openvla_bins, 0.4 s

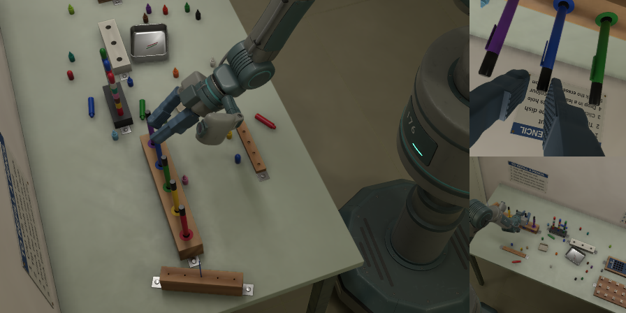R -160 -44 1290, -77 55 32, 34 78 -52, 22. Base. Camera 1217, -1 -55 -83

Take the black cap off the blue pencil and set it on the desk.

122 129 130 128 128 128 63 128 128 128
